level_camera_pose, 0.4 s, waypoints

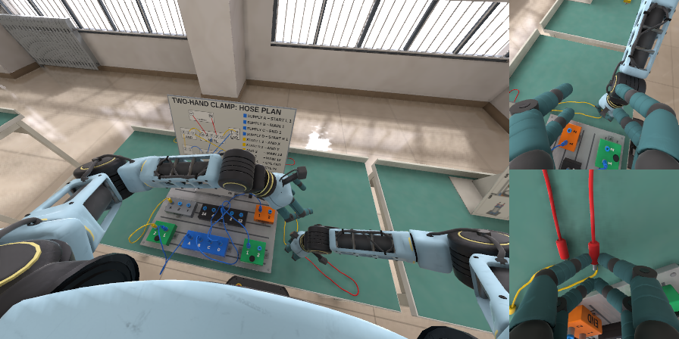R 156 742 157, -15 98 13, -64 0 -76, 5, tips 18 -10 130, 19 12 130, -19 5 130, -19 -5 130. L 122 424 204, 71 71 5, 7 0 -100, 52, tips 18 34 131, 19 -34 131, -19 -35 131, -19 34 131. Base. Camera 767, 0 81 59, 100 0 0
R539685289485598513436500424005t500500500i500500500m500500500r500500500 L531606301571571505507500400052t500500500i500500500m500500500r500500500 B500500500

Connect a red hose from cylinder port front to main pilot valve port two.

R545672293495599511408499461000t500517491i500473485m500476485r500524484 L522607304571571505507500400022t500483500i500516500m500516500r500483500
